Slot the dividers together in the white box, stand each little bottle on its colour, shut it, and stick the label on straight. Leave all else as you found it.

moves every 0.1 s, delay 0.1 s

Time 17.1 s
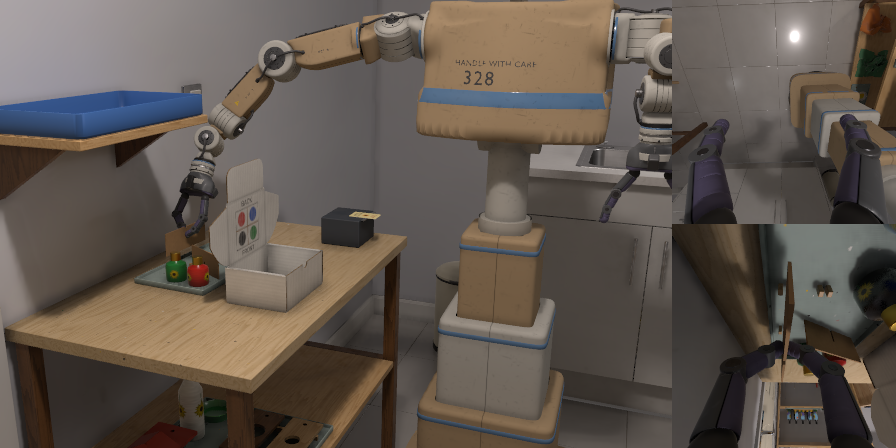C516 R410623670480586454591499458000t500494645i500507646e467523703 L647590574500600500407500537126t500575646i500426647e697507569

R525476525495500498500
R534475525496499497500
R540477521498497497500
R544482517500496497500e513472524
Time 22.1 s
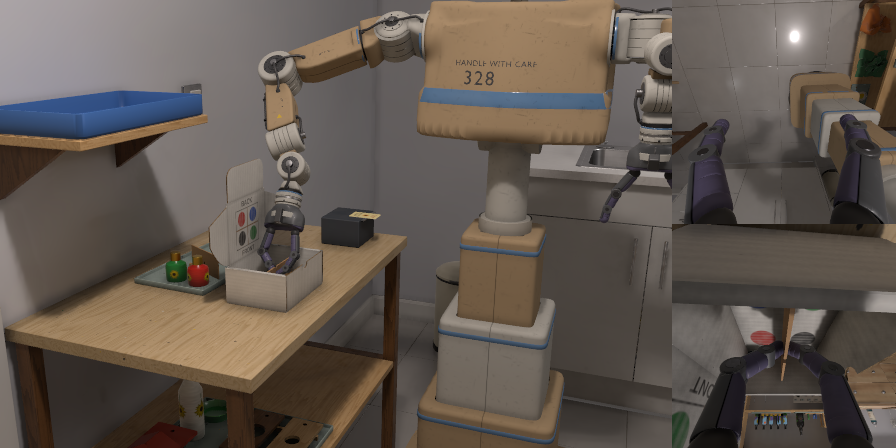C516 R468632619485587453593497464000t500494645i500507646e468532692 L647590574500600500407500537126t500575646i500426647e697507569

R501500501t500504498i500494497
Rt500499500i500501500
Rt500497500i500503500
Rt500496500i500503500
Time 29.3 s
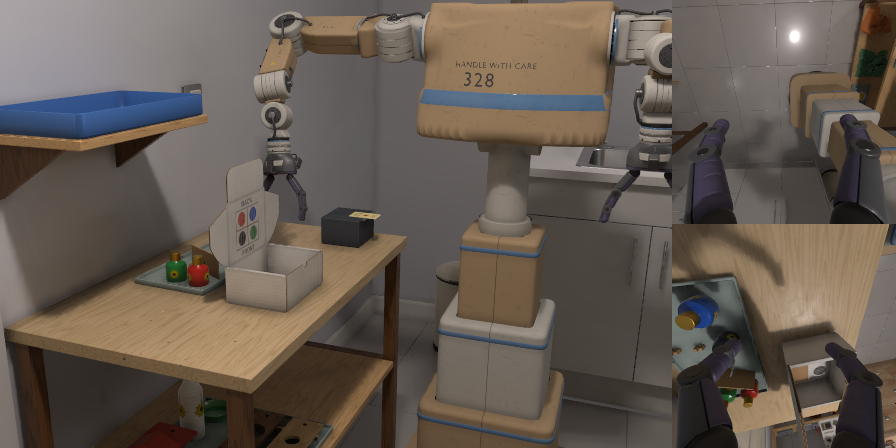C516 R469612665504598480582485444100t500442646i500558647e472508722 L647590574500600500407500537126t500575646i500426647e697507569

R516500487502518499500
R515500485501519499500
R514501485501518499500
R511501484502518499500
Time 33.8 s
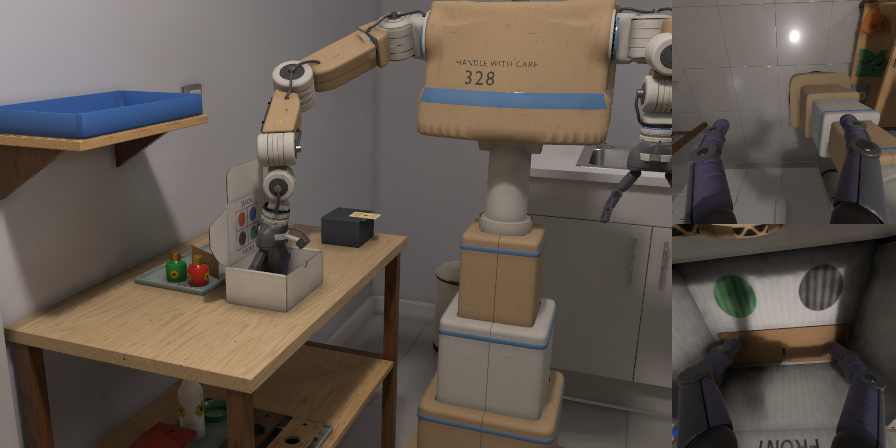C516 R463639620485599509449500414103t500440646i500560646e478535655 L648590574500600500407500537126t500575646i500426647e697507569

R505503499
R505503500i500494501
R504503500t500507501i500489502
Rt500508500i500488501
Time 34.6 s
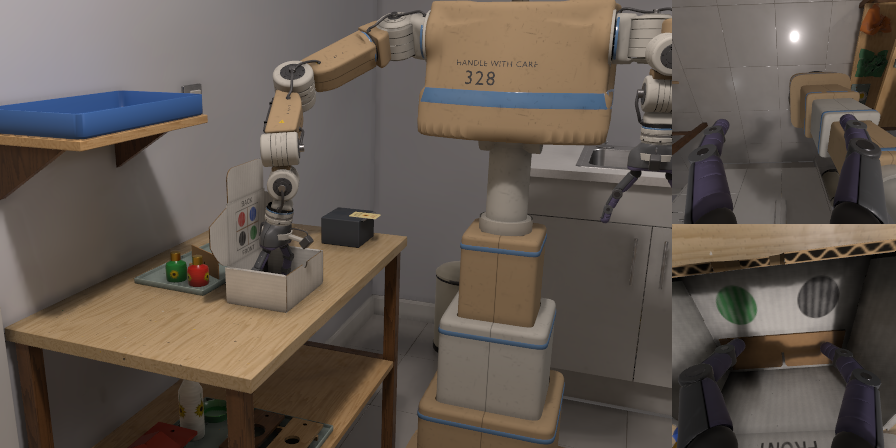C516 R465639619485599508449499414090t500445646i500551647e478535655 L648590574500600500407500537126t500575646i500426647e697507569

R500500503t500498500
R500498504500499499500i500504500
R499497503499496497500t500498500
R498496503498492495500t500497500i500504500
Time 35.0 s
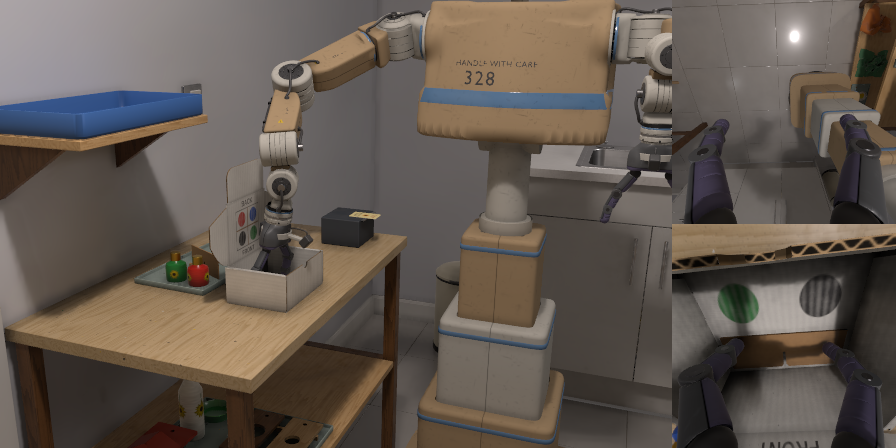C516 R464639619486599507451499413094t500444646i500554647e477535656 L647590574500600500407500537126t500575646i500426647e697507569

R498496504497492495500
R499497503497493495500t500496500i500505500
Rt500485500i500516500
R500498501500498499500t500488501i500516500
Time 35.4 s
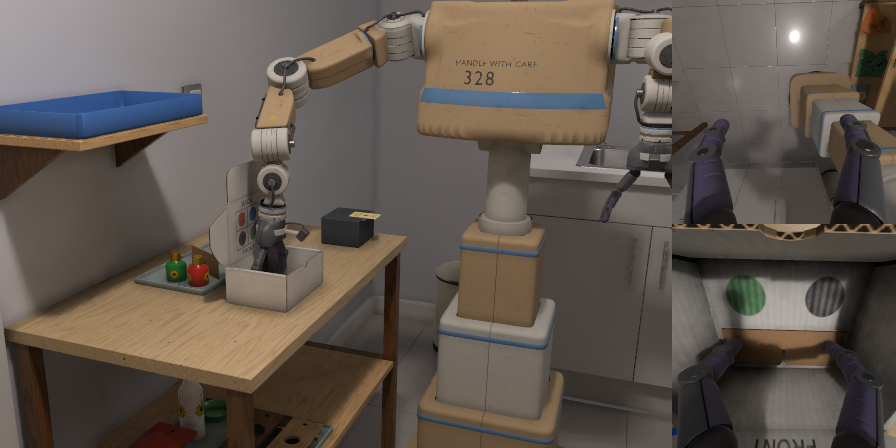C516 R464638620493600502460499408104t500439646i500560647e475533660 L647590574500600500407500537126t500575646i500426647e697507569

hold
R501498501500500500500t500496500
Rt500497499
hold
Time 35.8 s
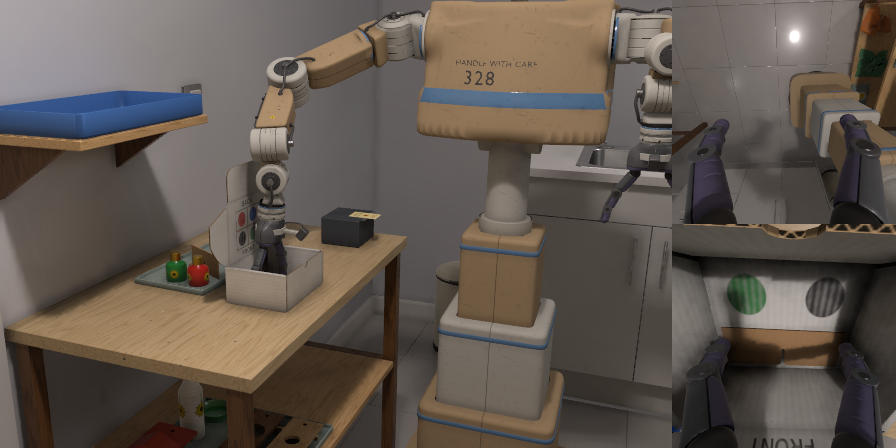C516 R464638620493600503461500408126t500427647i500574647e474533660 L647590574500600500407500537126t500575646i500426647e697507569

R501499501
hold
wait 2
R501500501
R501502501
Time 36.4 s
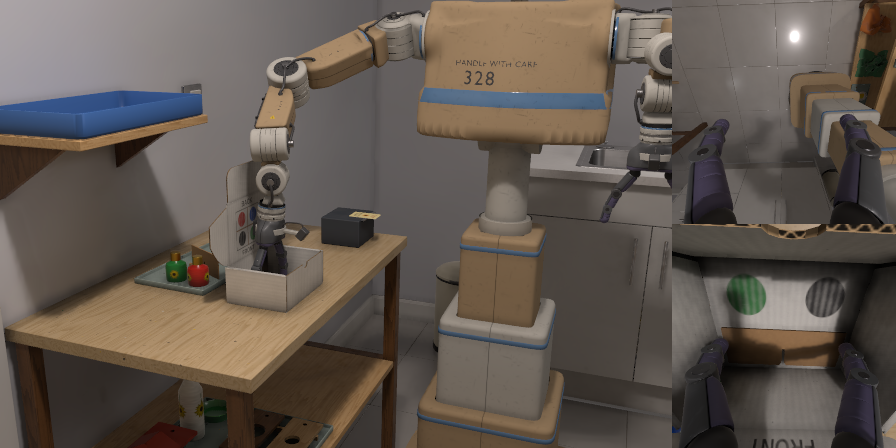C516 R464638620493600503461500408126t500426646i500574647e475533660 L647590574500600500407500537126t500575646i500426647e697507569

R501503501
R500502501
hold
R501500501
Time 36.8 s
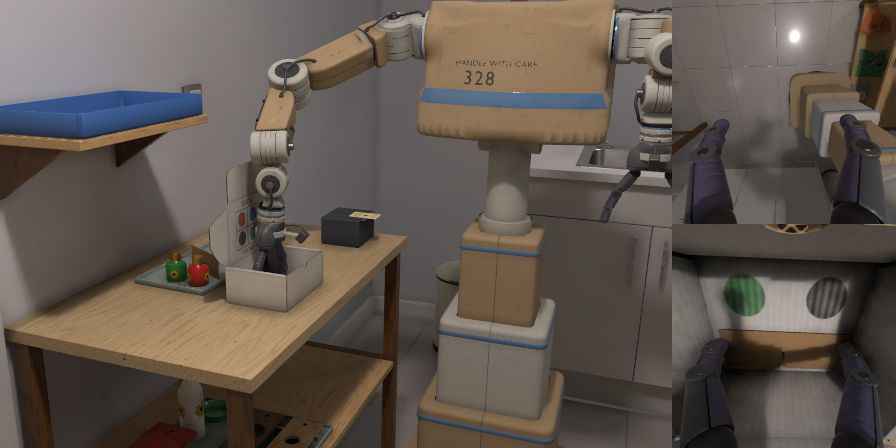C516 R464640620493600503461500408126t500425646i500574647e475534659 L648590574500600500407500537126t500575646i500426647e697507569

hold
hold
Rt500506501i500494500
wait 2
Ri500495502
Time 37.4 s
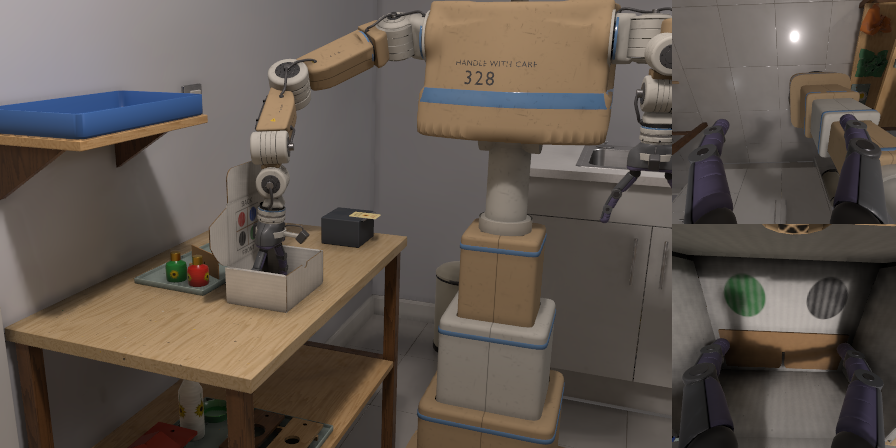C516 R464640620493600503461500408126t500428646i500571646e475534659 L647590574500600500407500537126t500575646i500426647e697507569

Rt500508502i500490503
Ri500489503
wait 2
R503499500i500490503
R504499500
R505499499e502498494
hold
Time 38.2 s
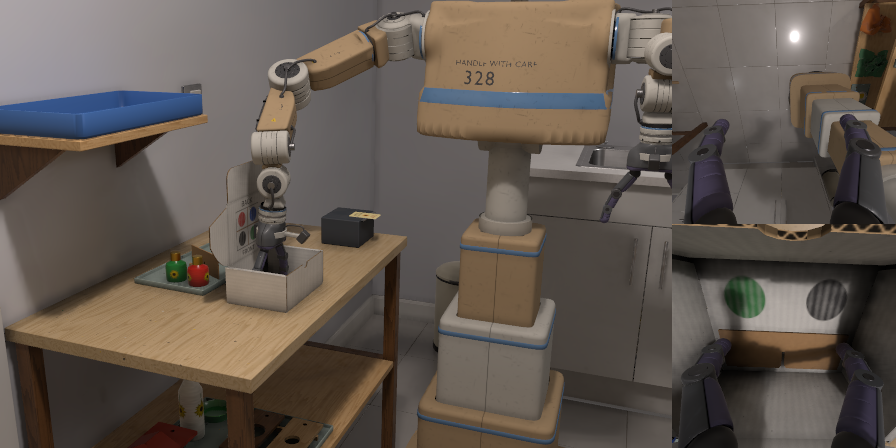C516 R464640620493600503461500408126t500429646i500571646e475534659 L647590574500600500407500537126t500575646i500426647e697507569

R504499500
hold
hold
hold
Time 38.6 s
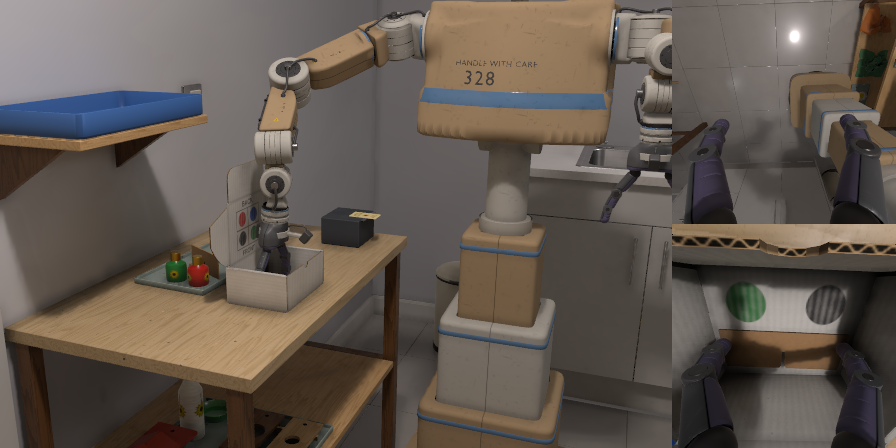C516 R466640619493600503461500408125t500429646i500571646e475533658 L648590574500600500407500537126t500575646i500426647e697507569

R502499500t500509503i500487504
R504499499i500486504
R505499499
R506499499
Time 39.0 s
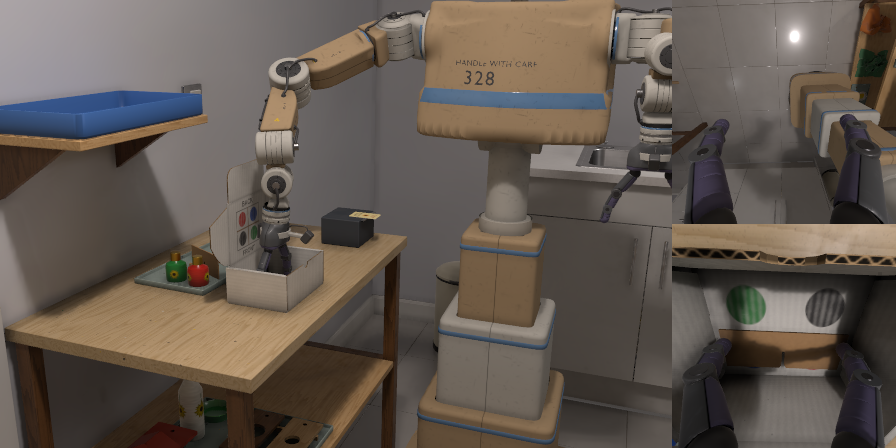C516 R466639619493600503461500408125t500429646i500571647e475534658 L647590574500600500407500537126t500575646i500426647e697507569

R506499499
R506499498
R507498498
R507497499
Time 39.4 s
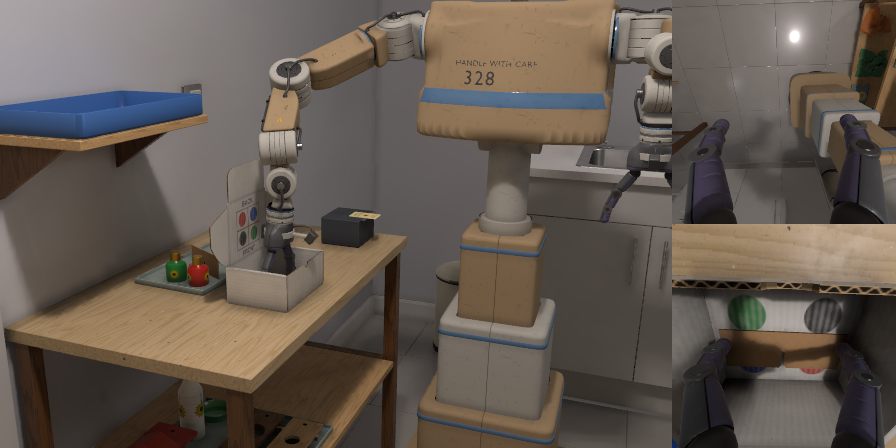C516 R469639618493600503461500408125t500429646i500571647e476534658 L647590574500600500407500537126t500575646i500426647e697507569

R505496500
R503495500t500507501i500489502
R502496500t500504500i500493501
R502496500t500503500i500495500
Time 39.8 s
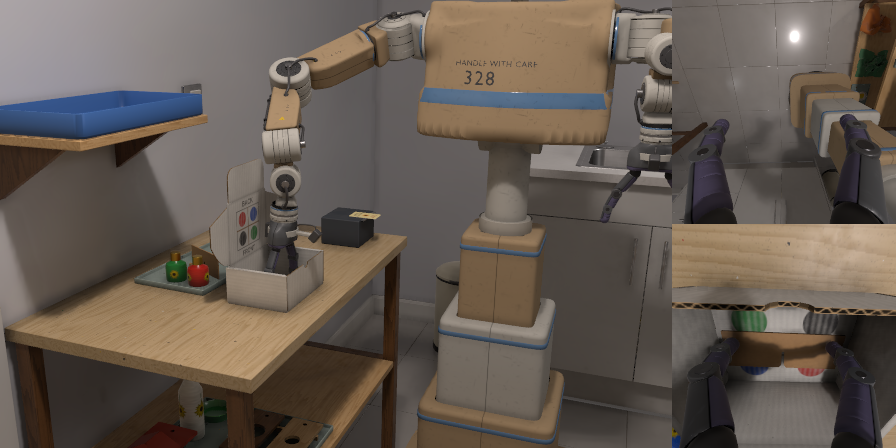C516 R470638617493600502461500408103t500438648i500558650e476533657 L647590574500600500407500537126t500575646i500426647e697507569

Rt500503500i500496500
Rt500495498i500510497
Ri500511497
Ri500509497
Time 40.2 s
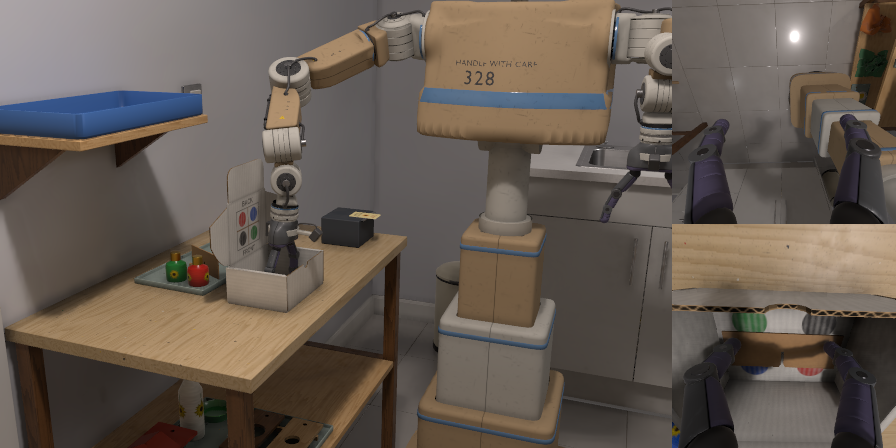C516 R471638617493600502461500408100t500440648i500556649e476533657 L647590574500600500407500537126t500575646i500426647e697507569

Rt500497499
R499498502t500493500i500510499
R497498503t500493500
R495498503500500499500t500493500
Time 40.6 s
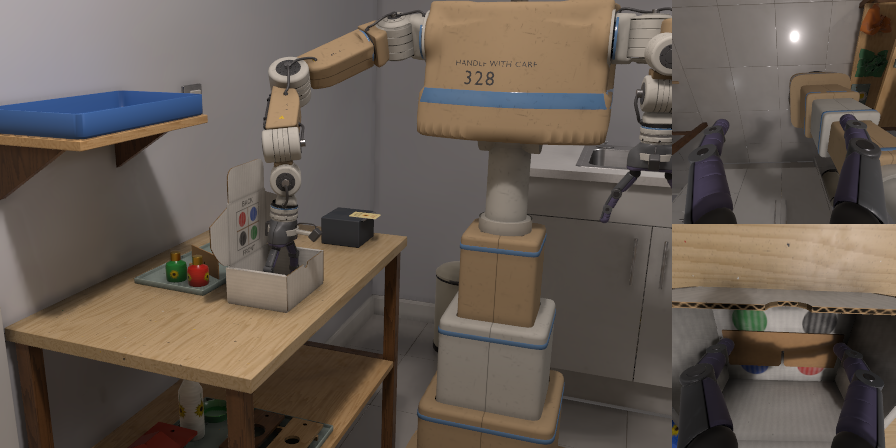C516 R470638617493600503461500408124t500430646i500571646e476533658 L647590574500600500407500537126t500575646i500426647e697507569

R494499504
R493499504499500499500
R494498504
R497498503
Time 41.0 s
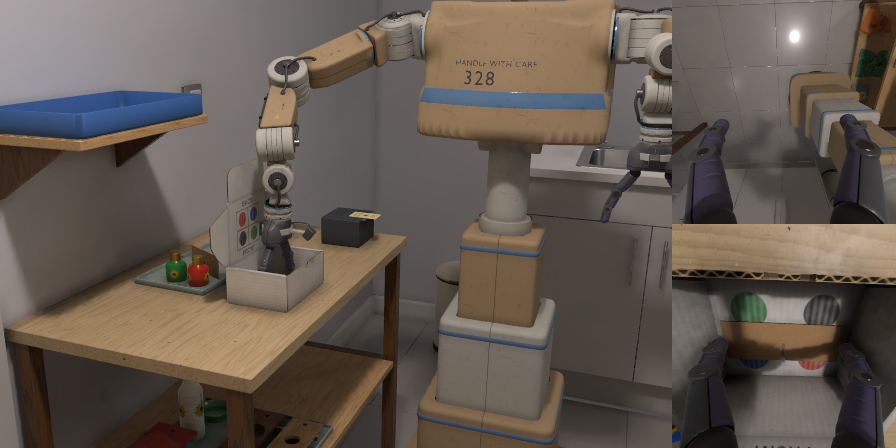C516 R467638619495600502461500408126t500425646i500574646e475533659 L647590574500600500407500537126t500575646i500426647e697507569

hold
hold
R500498501
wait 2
R501499501
R501501501
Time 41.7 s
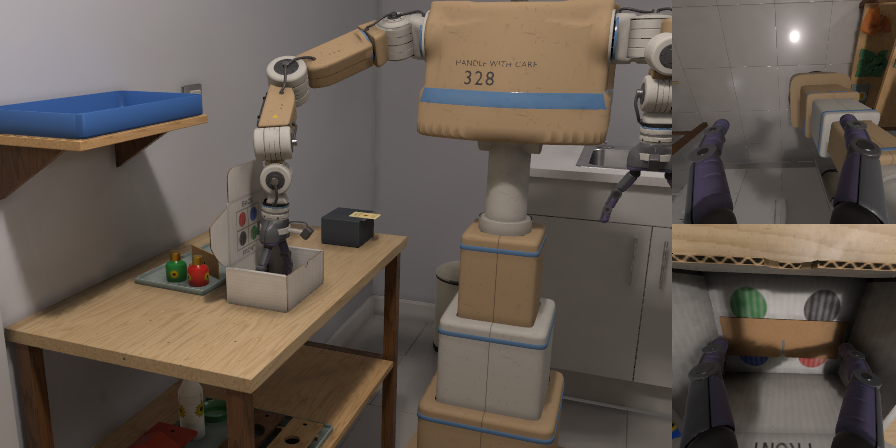C516 R467638619495600502461500408126t500425646i500574646e474533659 L647590574500600500407500537126t500575646i500426647e697507569

R501502501
R501502501
R501502501
R501501501
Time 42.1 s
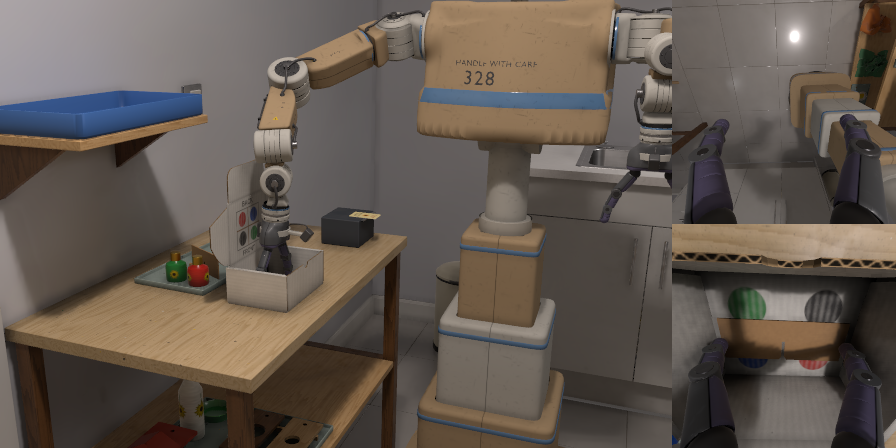C516 R467639619495600502461500408126t500425646i500574646e475533659 L647590574500600500407500537126t500575646i500426647e697507569

R501501501
hold
hold
Rt500506500i500494501
hold
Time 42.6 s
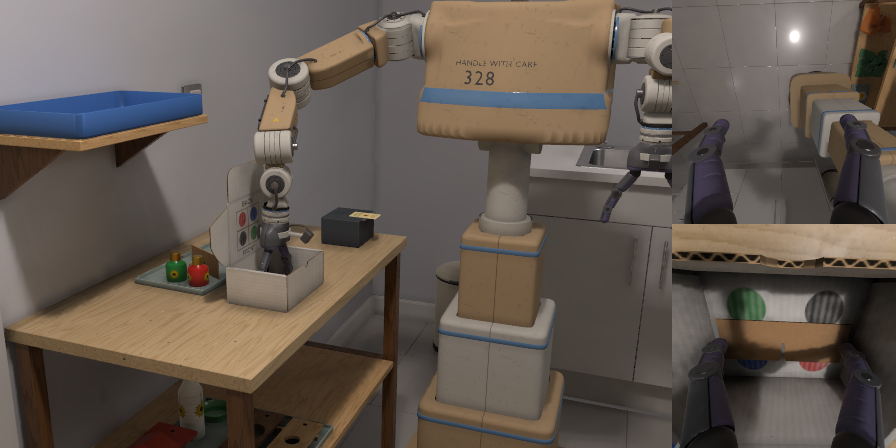C516 R467640619495600502461500408126t500425646i500574646e475534659 L648590574500600500407500537126t500575646i500426647e697507569

hold
Rt500503501i500495501
Rt500506502i500490503
Rt500507502i500489503
Rt500507502
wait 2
R501499501500502499500
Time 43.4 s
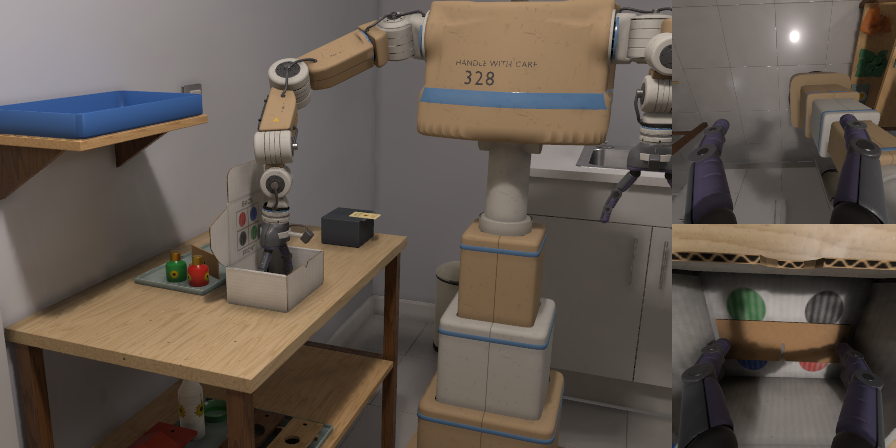C516 R467640619495600502461500408125t500428646i500570646e475534659 L647590574500600500407500537126t500575646i500426647e697507569

R501499501500505499500
R501499501500508500500
R501500502500509500500
R501501502500510500500
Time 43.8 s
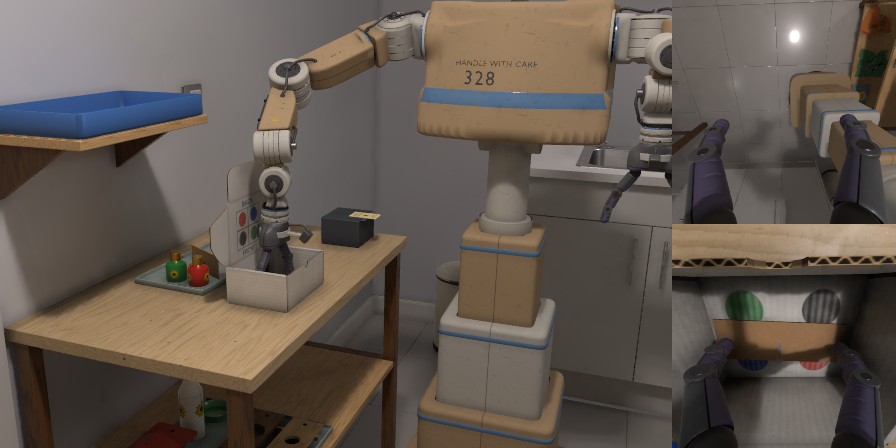C516 R467639619496600502455500411117t500432647i500565648e476534658 L648590574500600500407500537126t500575646i500426647e697507569

R501501502500510500500
R501500501500511500500
R501500501500511501500
R501501502500511501500i500496501
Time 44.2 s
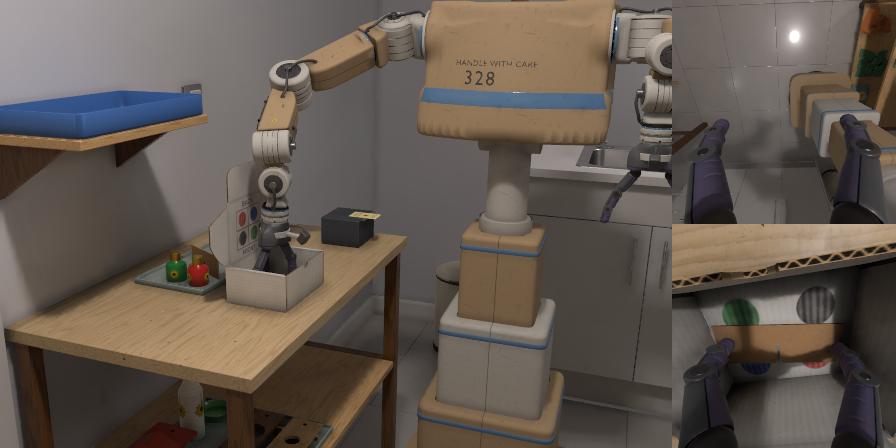C516 R467639618496600503442500418115t500433647i500565648e476535658 L648590574500600500407500537126t500575646i500426647e697507569

R502501502500511500500t500501501i500497501
R502501502500511500500i500498501
R501501502500511500500t500499500i500499500
R501501502500509500500i500500499
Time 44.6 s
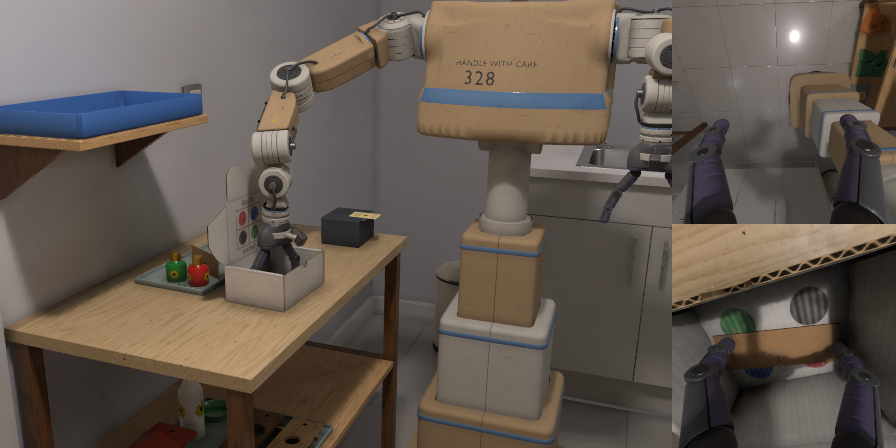C516 R467639618497600504431500428116t500433648i500565648e476536658 L648590574500600500407500537126t500575646i500426647e697507569

R501501502500507500500i500499500
Ri500499501
R501500501i500500501
Rt500499499i500501500
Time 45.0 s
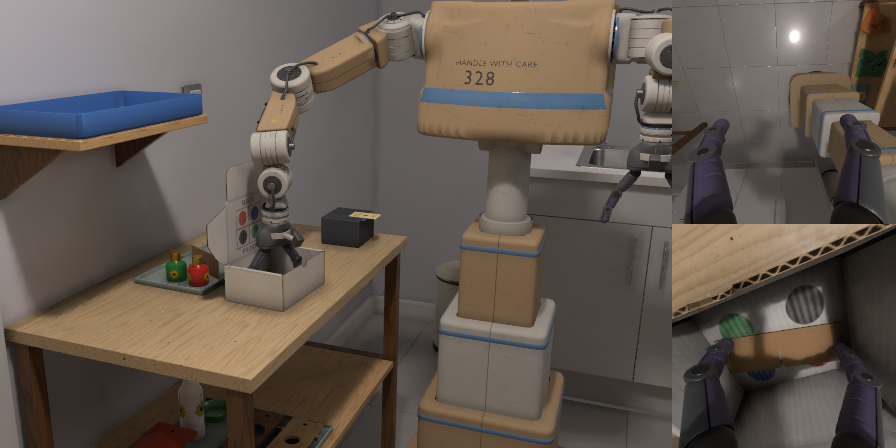C516 R467639618497600504425501434118t500432647i500566647e477536658 L648590574500600500407500537126t500575646i500426647e697507569

Rt500503500i500495500
Rt500504501i500493501
R501496502500501500500t500502501i500497501
R501492502t500499500i500502500
R501493501t500495499i500507499
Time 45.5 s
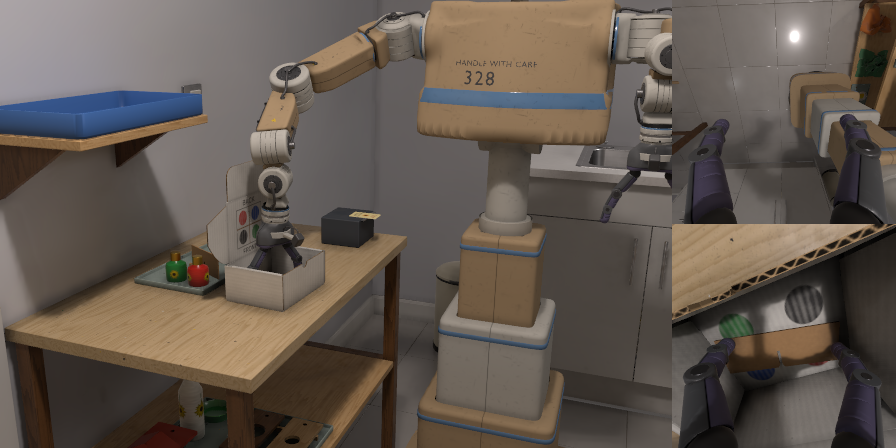C516 R467639618497600504424500435114t500434647i500564648e477536658 L647590574500600500407500537126t500575646i500426647e697507569

R500495501t500501499i500497499
R501496502499496499500t500512499i500490499
R502496503498491498500t500513499
R502496504498487498500t500510499i500490499
